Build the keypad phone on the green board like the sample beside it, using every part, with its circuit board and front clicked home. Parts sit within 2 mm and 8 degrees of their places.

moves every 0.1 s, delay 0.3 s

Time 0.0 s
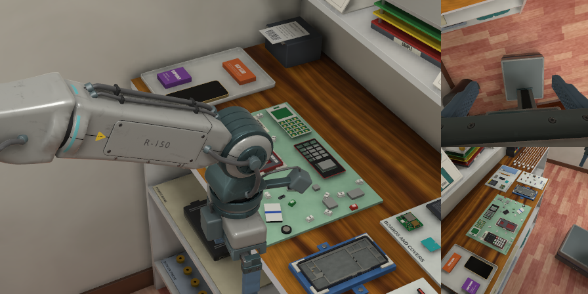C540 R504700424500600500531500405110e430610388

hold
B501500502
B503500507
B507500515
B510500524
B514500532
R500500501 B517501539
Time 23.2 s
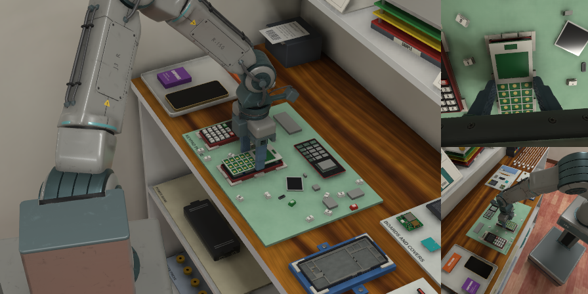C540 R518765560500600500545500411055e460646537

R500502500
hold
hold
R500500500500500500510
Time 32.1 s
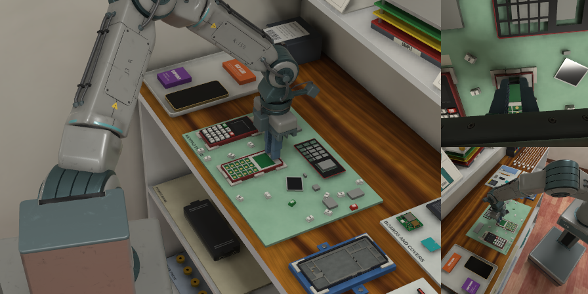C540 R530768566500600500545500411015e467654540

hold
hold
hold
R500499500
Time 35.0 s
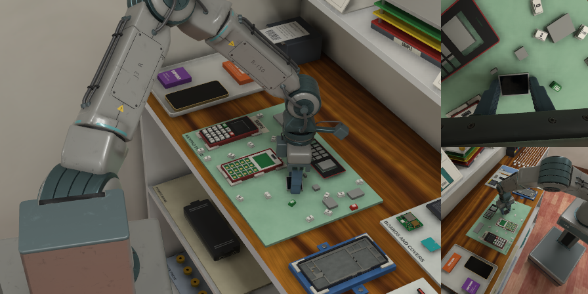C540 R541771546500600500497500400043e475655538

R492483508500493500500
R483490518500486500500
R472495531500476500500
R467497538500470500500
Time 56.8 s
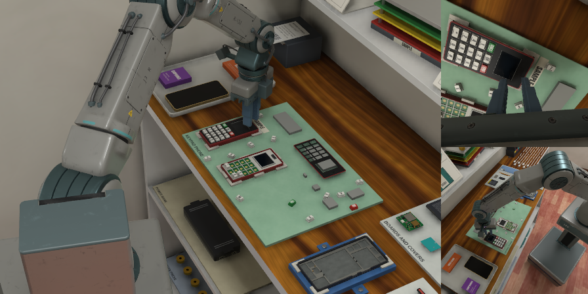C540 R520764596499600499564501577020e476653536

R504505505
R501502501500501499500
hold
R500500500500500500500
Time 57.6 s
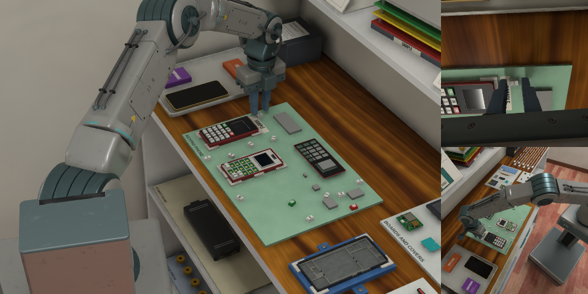C540 R525767608500600500587500549020e478669545

R499509500
R500505500
R500502499
R500501499500500500491e497501502
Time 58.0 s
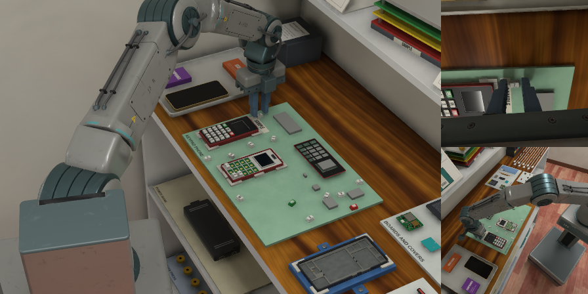C540 R524769608500600500587500549020e478670545

R500500500
hold
R501500500500500500497
R501498499
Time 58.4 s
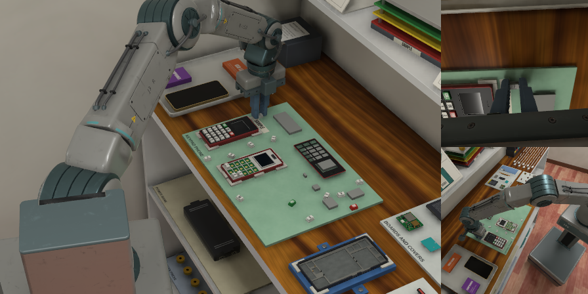C540 R525770607500600500587500549013e478671546

R500491500
R499484498500502500500
R496484488500511500500
R491489476500524500500
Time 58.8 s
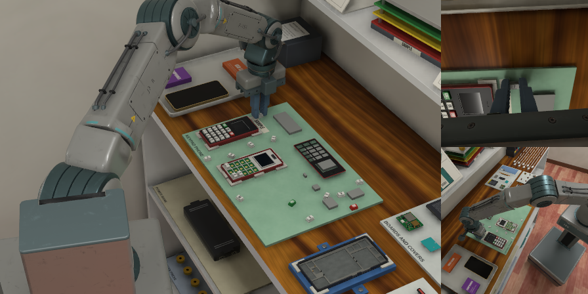C540 R525770608500600500587500549013e477671546

R485493461500539500500
R481495449500550500500
R479496442500555500500e468463486
R479498441500557500500e468469487
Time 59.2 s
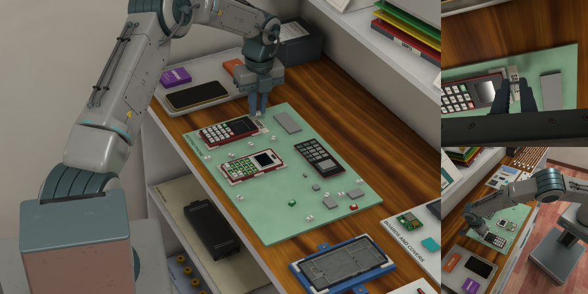C540 R522764601500600500596500527013e474663544

R479500441499557500500
R481502443499555500500
R485503454499544500500
R489505468499531500500
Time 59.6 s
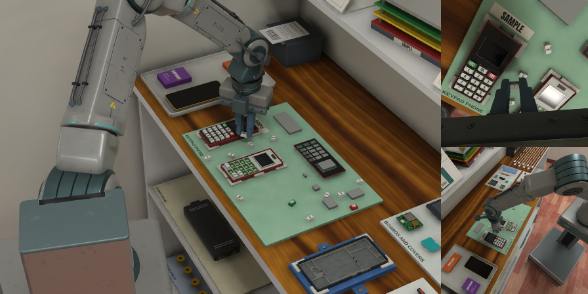C540 R513763574500600501581500442013e459646537

R494505484499516500500
R498504494
hold
R500501500500500501500
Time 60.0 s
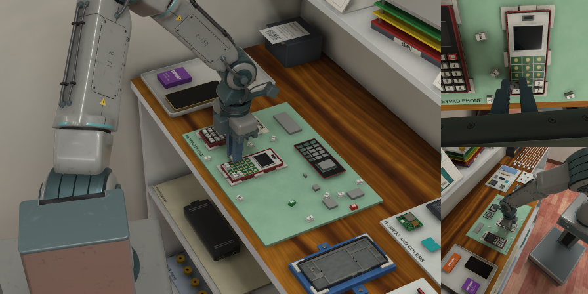C540 R508765560500600500545500411013e454641534

hold
hold
R500504501
R500507500
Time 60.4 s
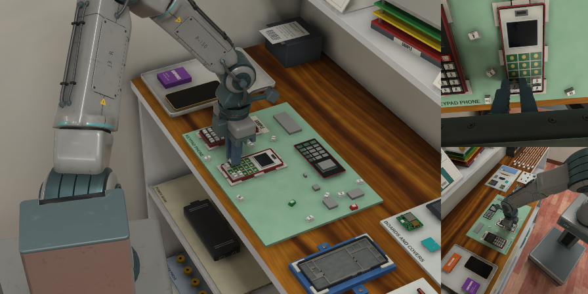C540 R508765560500600500545500410013e455642534

R500507500
R500504500
hold
R500501500500500500507
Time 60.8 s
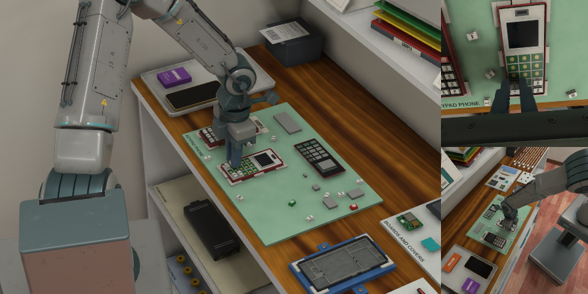C540 R508767560500600500545500410013e456643535

hold
hold
hold
R500499500
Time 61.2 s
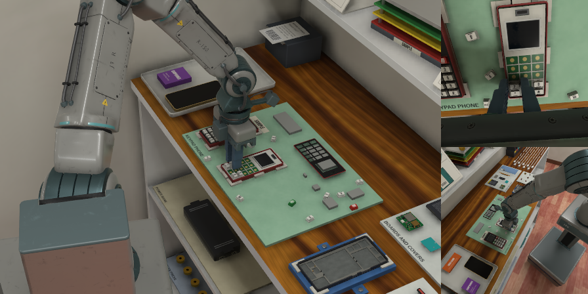C540 R508768560500600500545500410020e456643535

R500495500
R501491499500500500495
R510490496500501500500
R523491491500502500500
R540493485500504500500e521504499
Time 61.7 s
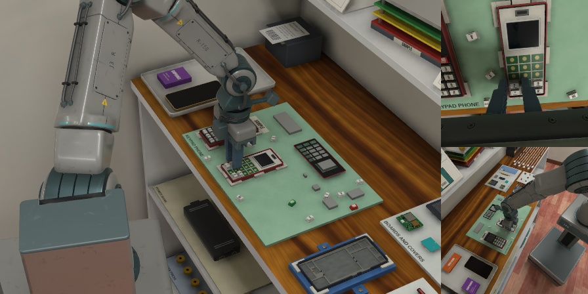C540 R508767560500600500545500411018e456643535

R551495479500506500500
R555498477500507500500
R556500477500506500500
R556500477500506499500
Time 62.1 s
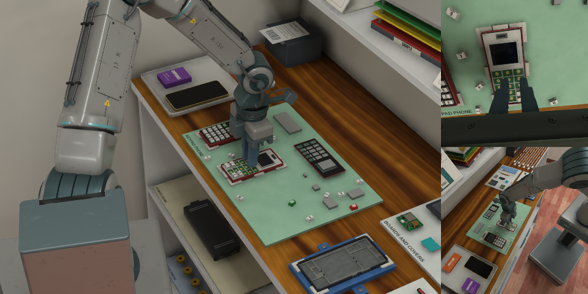C540 R522763554500600500540500408015e463643533

R556501477500506499500
R556503477500506500500
R554506478500506500500e538523496
R543507482500505500500
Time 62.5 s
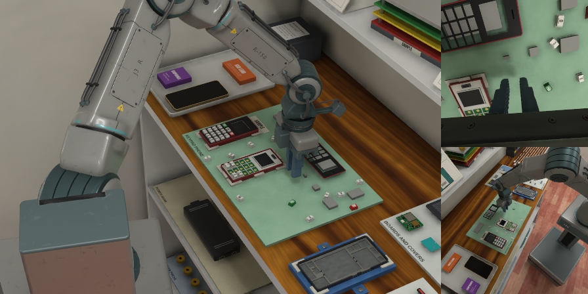C540 R543763546500600500532500405015e475647532

R529507488500503499500
R515505494
R505504498
R500502500500501500500
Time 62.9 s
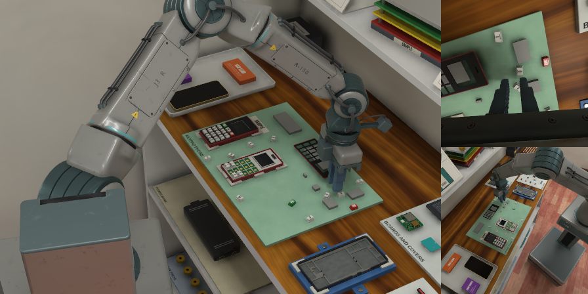C540 R564766537499600500525500403015e493657530

hold
hold
hold
R500505500
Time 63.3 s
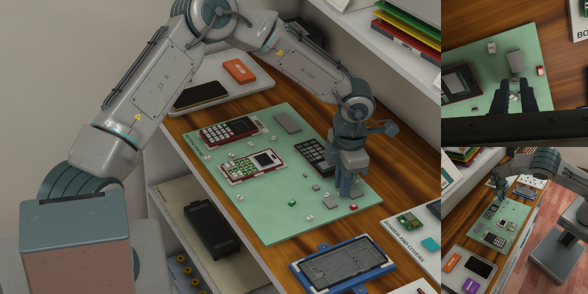C540 R565767537500600500524500403015e494658530

R500509500
R500509500
R500505501
R499502500
R499501500500500500493
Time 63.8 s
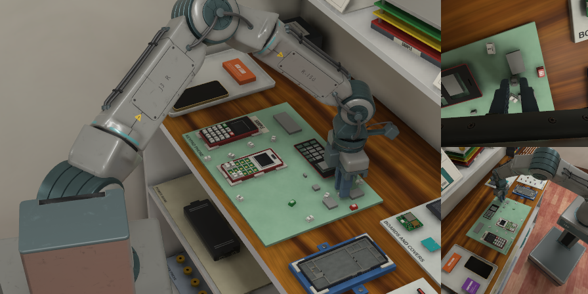C540 R565769537500600500524500403015e494659530

hold
hold
R500500500500500500497
hold
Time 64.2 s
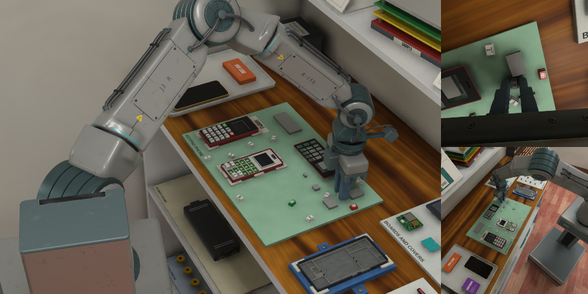C540 R565770537500600500524500403008e495660530

hold
R500498500
R500491500
R498483500500498500500
R489484503500490500500
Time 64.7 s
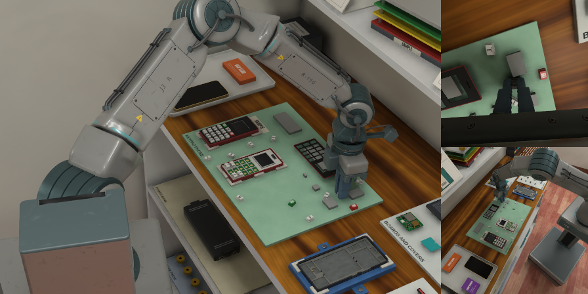C540 R565770537500600500524500403008e495660530

R476490507500479500500
R461494513500465500500
R449495516500455500500e472471495
R443496517500451500500e471471493
